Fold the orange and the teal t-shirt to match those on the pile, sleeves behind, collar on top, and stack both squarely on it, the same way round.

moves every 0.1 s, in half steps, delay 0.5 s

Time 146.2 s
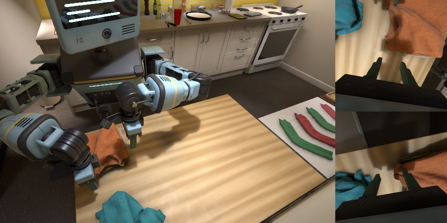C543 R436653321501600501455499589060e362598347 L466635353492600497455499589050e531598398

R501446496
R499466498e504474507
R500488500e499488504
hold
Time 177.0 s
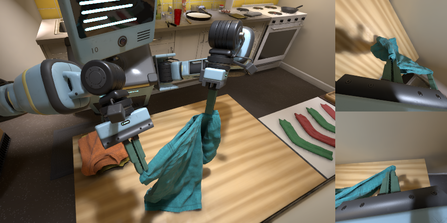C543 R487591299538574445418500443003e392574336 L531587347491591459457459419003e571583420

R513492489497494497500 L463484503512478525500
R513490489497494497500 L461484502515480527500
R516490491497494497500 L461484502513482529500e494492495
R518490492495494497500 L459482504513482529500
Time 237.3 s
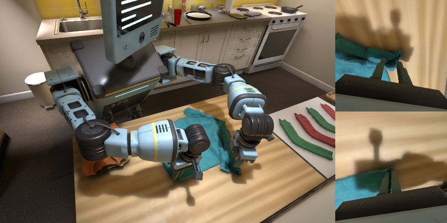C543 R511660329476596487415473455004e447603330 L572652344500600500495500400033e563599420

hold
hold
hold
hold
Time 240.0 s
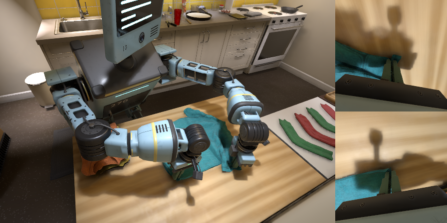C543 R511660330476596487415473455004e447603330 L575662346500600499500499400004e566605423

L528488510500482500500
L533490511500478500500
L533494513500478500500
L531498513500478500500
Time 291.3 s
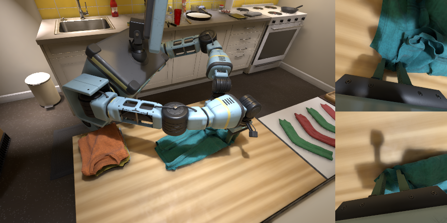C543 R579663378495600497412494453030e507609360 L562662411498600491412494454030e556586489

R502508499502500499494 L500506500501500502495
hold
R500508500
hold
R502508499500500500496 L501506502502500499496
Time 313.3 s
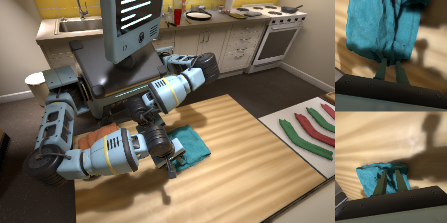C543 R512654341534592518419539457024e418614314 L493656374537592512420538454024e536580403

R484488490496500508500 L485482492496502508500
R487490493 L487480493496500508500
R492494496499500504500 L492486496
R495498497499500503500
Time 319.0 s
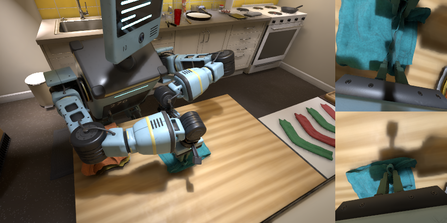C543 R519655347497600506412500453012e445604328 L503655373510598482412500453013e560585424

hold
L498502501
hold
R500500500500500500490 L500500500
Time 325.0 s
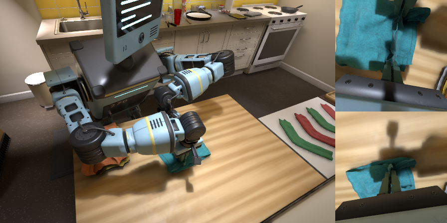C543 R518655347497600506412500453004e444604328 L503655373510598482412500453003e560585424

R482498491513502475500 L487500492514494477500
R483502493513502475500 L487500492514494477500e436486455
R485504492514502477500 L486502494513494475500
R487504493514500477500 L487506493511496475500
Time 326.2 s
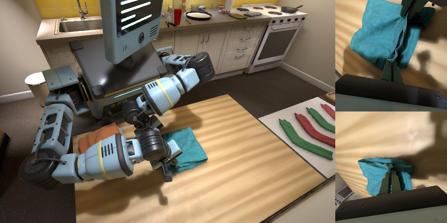C543 R510655343539588528421548461004e413618313 L495655369551586507427547450003e529579400

hold
hold
hold
hold
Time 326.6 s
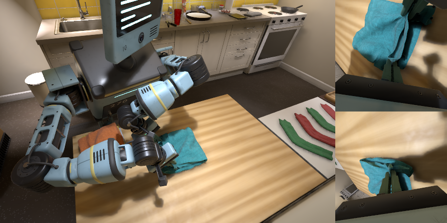C543 R509656342545584530424554464004e408620312 L494656368556582510431553450003e525580397

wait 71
Le510516497
Le519534494
L502502499e522536495
R502496499 L502498499
R504492501 L502490499
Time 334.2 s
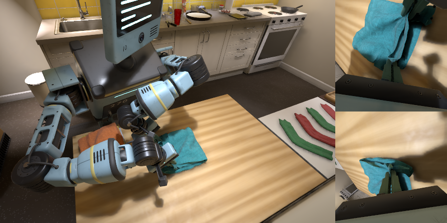C543 R509656342545584531424554464004e408620312 L494656368556582510431553450003e525580397

R504488499 L503486497e495480506
R506488498 L505488494e495484504
R506492494 L503492491
R505498490501500497500 L503498489501500497500
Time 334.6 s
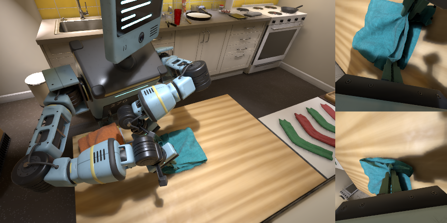C543 R509656342545584531424554464004e408620312 L494657368556582510431553450003e528586397

R503504491 L501504489
R501506491501500497500 L499506490501500497500
R500506494501500497500 L498510492501500497500
R499508496501500497500 L497512497501500497500
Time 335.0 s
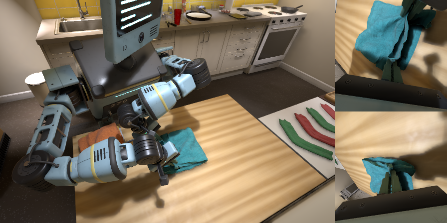C543 R510653342545584530424554464004e409619312 L495654368556582510431553450003e528584397

R499510496501500497500 L497512499
R497510499501500497500 L497512499e503518495
R497508499 L497508499e500520494
hold
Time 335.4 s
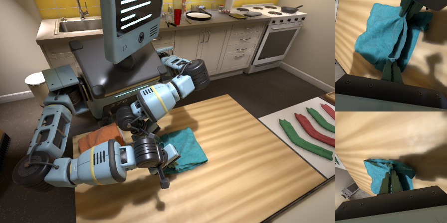C543 R511654340546583531425555464004e409620312 L495655365557581511432555451003e526584396

hold
L500500500
hold
hold
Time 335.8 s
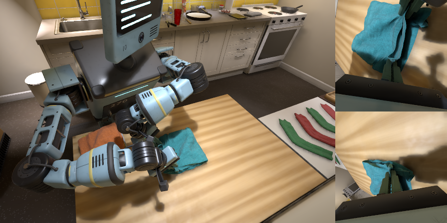C543 R510656339548582532426557465004e408621312 L494657365558581511433556451003e525587395

R500500500500500500510 L499500498500500500510
R497500499499500503514 L497500499500500500515e492488501
R495500497497500505500 L495502497497500505500e497486503
R492500496496500508500 L493500498496502508500
R492500496493500513500 L492500496493502513500
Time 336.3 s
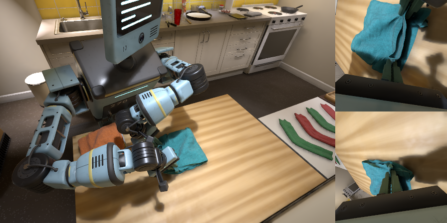C543 R510656339548582532426557465004e408622312 L494657365558581511433556451003e525588395

R490500495491498518500 L490502495492504515500
R489500493486498523500 L487504493488506523500
R485502492484498530500 L485502492484508530500
R482500491482498531500 L485502492483506533500
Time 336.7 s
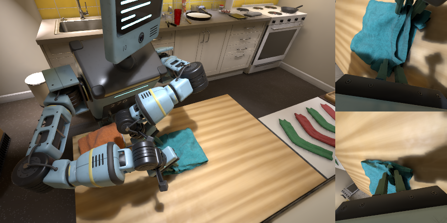C543 R509656339546583531424555464018e408621312 L494658364556582510432553450018e525587395

R482500489484498530500 L482502489484506530500
R479500488487498525500 L477502488487506525500
R475500489490498522500 L475502489490506520500
R477498488491498518500 L477500488491504518500
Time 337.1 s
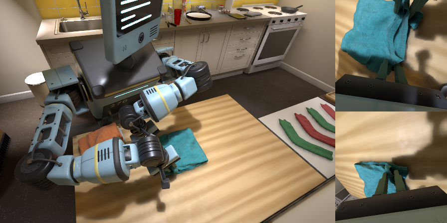C543 R507656338533591524418540459018e412617312 L491658363545589502423540450018e530587397

R480496490490498516500 L482494489492504515500
R484488490492498515500 L487486492492502515500
R487480493493498513500 L488478495493502513500e514494512
R488478495495500510500 L491476497495502510500e507486510
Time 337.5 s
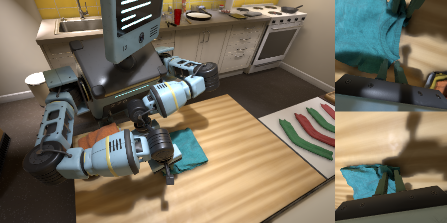C543 R503656335513598515413518455018e419610314 L487658361526596490415518450018e539589401

R491480497496500508500 L492476496496502508500e507490508
R495488497 L495484497
hold
hold
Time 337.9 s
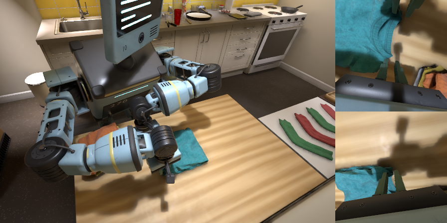C543 R499655333501600509412505453018e422607315 L483656359514598484413505452018e542591403

hold
R499496498500506500534 L503496503500504500534
R497490497498510501500 L506492506503510501500
R497488497498514501500 L509488510503512501500
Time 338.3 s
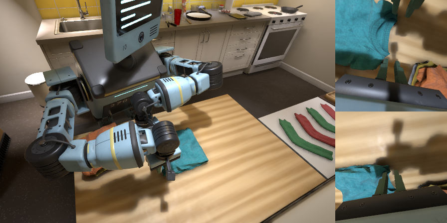C543 R497651332497600506412500453018e423604316 L482652358510598482412500453018e544589405

R497488497500516500500 L509486510503512501500
R494488495500516500500 L509484510503514501500
R494486495500516500500 L511484509503514501500
R494486495500518500500 L511484509503516501500
R492486496498520501500 L512484511502518499500
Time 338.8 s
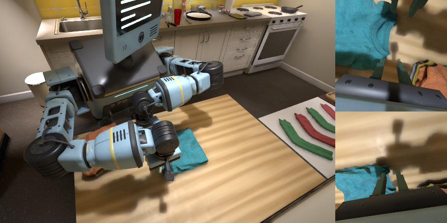C543 R497650332497600506410500456034e422603316 L483652359509598482410500456041e545589406

R492486496497522499500 L514486510502518499500
R492486496499524498500 L514486510503518501500
R492486496500524500500 L516486510504520501500
R492488496500524500500e491486499 L516486510504520501500
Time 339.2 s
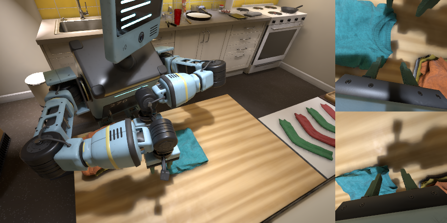C543 R496648331498600506406500467052e421602316 L485648361506598483406500465052e548589409

R492490496498526501500 L518486509503522501500e517496520
R491490497498528501500 L518488509502524499500
R487488500500528500500 L519488509502524499500
R485492500500528500500 L519492509504524501500
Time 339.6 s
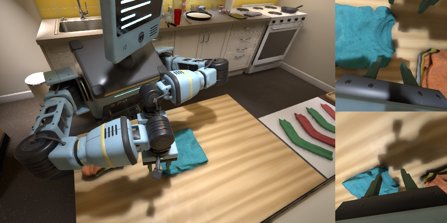C543 R494645330500600505401500483052e419600315 L488645363504599484402500478052e552588412

R484490503498530501500 L523490507503526501500
R483490505498532501500 L525490507502528499500
R481490506500532500500 L527490506502528499500
R482492508500534500500 L528492504504528499500
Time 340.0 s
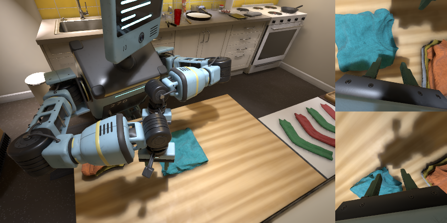C543 R493642329500600504400500503052e417597315 L491642365501599486400500494052e555588416

R482494510501534502500 L530494501504530499500
R483494512501534502500 L529492499502530499500
R485496513500534500500 L529492497502532499500
R488496514498534501500 L527494498502532499500
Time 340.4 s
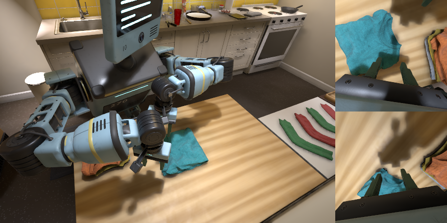C543 R489640330501600504403500525052e413596314 L496640367498599488401500514052e559590420

R488498516499534503500 L523496495502532499500e507502510
R489498518501534502500 L523496493501532497500
R490498520500534500500 L520496491499534498500
R490498522500534500500 L517498488500534500500
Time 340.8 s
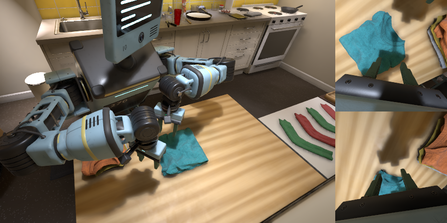C543 R485638332502600503413500548052e409594314 L503638368496599490406500535052e562592423

R489498525500534500500e492486502 L517500486500534500500
R489498525500534500500e490482503 L518498484502534499500
R489498525500534500500e494488502 L519498481501536497500
R489500525500534500500e496492501 L519498479499536498500
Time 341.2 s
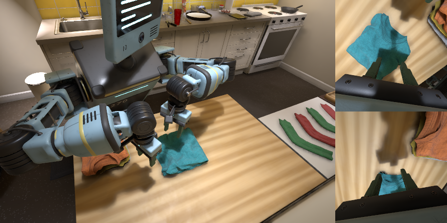C543 R483638336502600502428500569052e408593314 L508637367495600493418500557052e564593425

R489502525500534500500e499492503 L518500477500536500500
R491500524500534500500e497488503 L520500477500536500500
R493498523500534500500 L518500477499536498500
R492498521501534502500 L516498478499536498500
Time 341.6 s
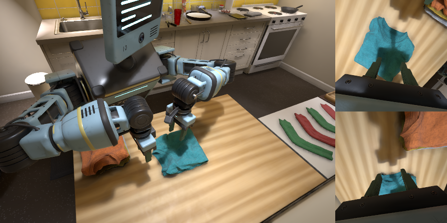C543 R481637341503600501447500585052e406590314 L512637364494600495435500576052e564595425

R494500521501534502500 L514500479500536500500
R496502520500532500500 L512500479500536500500
R500502521502532499500 L509500481500536500500
R503502524502534499500 L505500482500536500500e489498487
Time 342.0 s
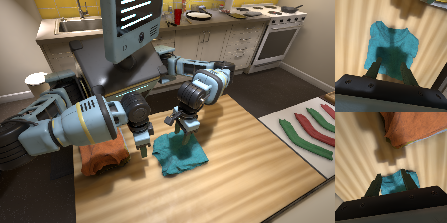C543 R478637346504600501471501596052e405588315 L516636359493600497458499591052e563597423

R508504525500532500500 L503502478500536500500
R510504526500532500500 L501502477500534500500
R512504525502532499500 L497504476500534500500
R512504525502530499500 L494506475500534500500
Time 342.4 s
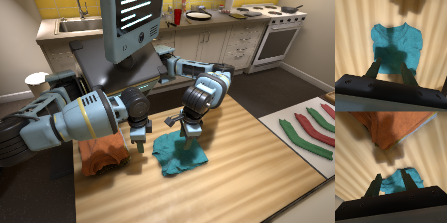C543 R477637350503600500495500600052e406586315 L519636355493600499483499599052e561598420

R514506523502530499500 L494506475500534500500
R515506520502530499500 L493506477502534499500
R517506520502530499500 L491506480502534499500
R516506518502528499500e520488510 L488506483503532501500
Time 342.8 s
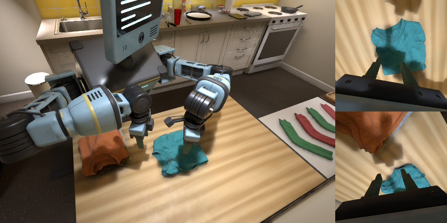C543 R479638356504600500520500598052e410584317 L520637350493600502510499600052e558598416

R517506514502526499500e518488511 L489506485503530501500
R516506512502526499500 L488506487502530499500e480496483
R516506510502526499500 L488508489499530498500e483494485
R515506508501526497500 L489506491500528500500
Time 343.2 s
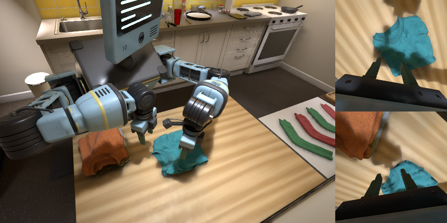C543 R482639361504600500542498591052e414582318 L519638345493600504535498594052e554600411

R515510508501526497500 L487510493502526499500
R514510506502524499500 L487510493502526499500
R514508506502522499500 L487510493502526499500
R513508507499522498500 L488510495502524499500
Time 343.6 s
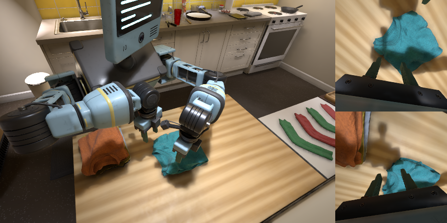C543 R485640364504600501559497581052e418580320 L516639342494600508556496583052e549600406

R513510507499520498500 L488510495501522497500
R514510506501520497500 L488510495501522497500
R514510504501518497500 L489510497501520497500
R511510503501518497500 L491510497502520499500
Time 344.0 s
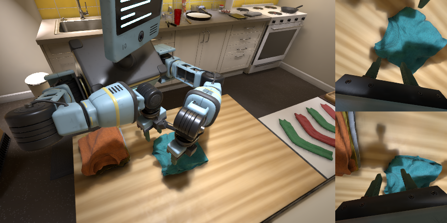C543 R488642366506600501573495568052e421579322 L513641340497599510572496570052e546600404

R509508503501516497500 L489510497502518499500
R511508503501516497500 L491510497501516497500
R511508503500514500500 L491508497501516497500
R509508503500512500500 L491506499502514499500
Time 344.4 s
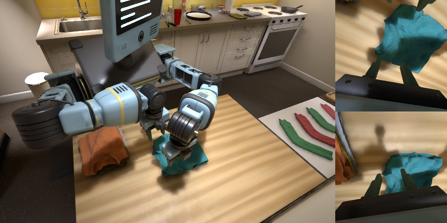C543 R491644367507600501583494556052e424579323 L511643339500599511583494556052e543601401

L494504500500508500500
hold
hold
hold
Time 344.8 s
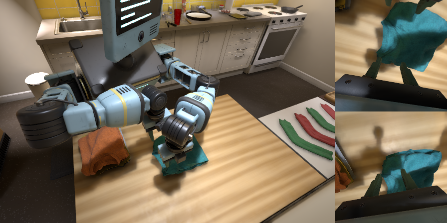C543 R494646368509600501589492545052e426580323 L509645338503599513589492544052e541602400

R500510500500502500500 L500510500
R500520500 L500520500e499496498
R500528500 L499528498e500494500
R500530500501500497500 L499530498501502497500e497502499
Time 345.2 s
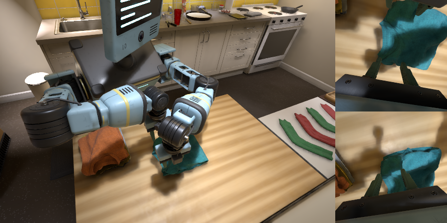C543 R495647368509600500591492540052e427580324 L507646338504599513592491538052e540603399

R497536499 L498536501e496514495
R497536499 L497536499e499516498
R500536500500502500500 L497536499
R500534500 L498534501500502500500
R500528500501502497500 L497528499
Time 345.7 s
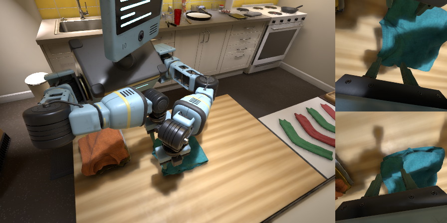C543 R495651368509600500592491539052e428581324 L507650338504599513592491538052e540602399

R500522500 L497524499
R499514498
L500512500
hold
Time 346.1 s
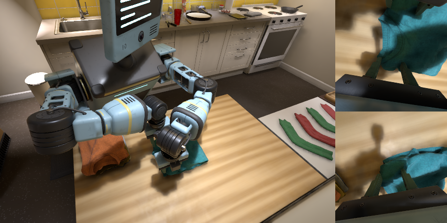C543 R495658368510599501592490538052e429585322 L507658338505599514592490537052e540606398

hold
R500508500499500503494 L503512501502500499495
R502508499499500503490 L503512501502500499490
L504512501
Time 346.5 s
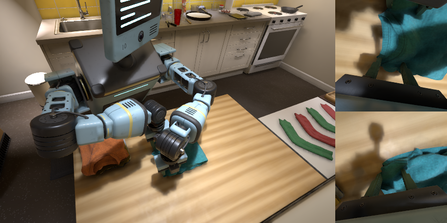C543 R495662368512599501592489538052e429588322 L507661338505599513593490537052e539608398

R502508499501500502493 L505510503500500500493
R504508499
R504508499499500503495 L505512503501500502494
L507512502
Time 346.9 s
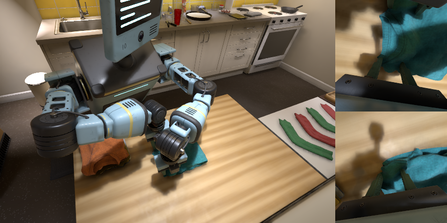C543 R495662368511599500592490538043e429588322 L507661338505599513593490537043e539608398

R502508499499500503495 L507512502501500502495
R504508501
R504508499499500503495 L504512501500500500494
R502508499 L505512503
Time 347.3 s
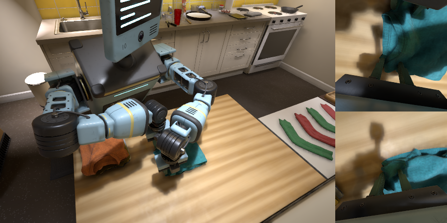C543 R495662368511599501592490538033e430588322 L507661338505599513593490537033e540608399

R502508499501500504496 L505512503501500502494
L507512502
R502508499499500503494 L507512502501500502493
R504508499
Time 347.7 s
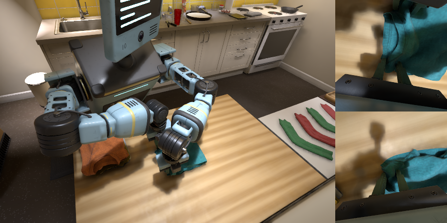C543 R496662369511599500592490538024e431588323 L508661338504599513593491537026e541608399

R504508499499500503497 L507514502502500499494
hold
R503508501499500503493 L507514502501500502492
R504510501499500503493 L509514503501500502492
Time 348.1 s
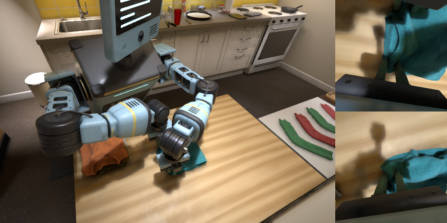C543 R497662369510600501592491538017e431588323 L508661338504599512593492537019e542608400

R504508501 L509514503500500500494
R504508501501500504500 L509514503502498499494
L509514501502498499495
R504508501 L509514501500500500495
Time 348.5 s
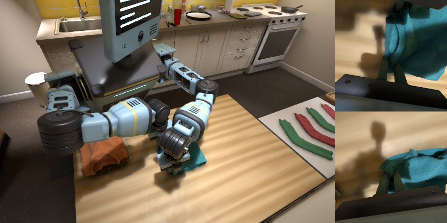C543 R497662369510600500592491538010e432588324 L508661338503599512593492536013e542608400

L507514502500500500495
hold
hold
hold
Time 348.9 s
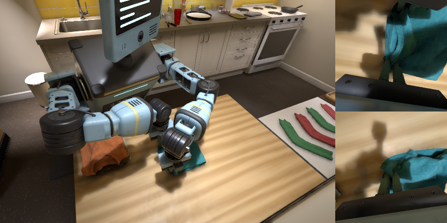C543 R498662369508600500592493537009e433588324 L509661339502599512593493537010e543608401

hold
R502502499 L507508502
R504492501499500503500 L507498502
R504484501 L507488502501500502500
R504474501499500503500 L506480500
R504468501 L506470500
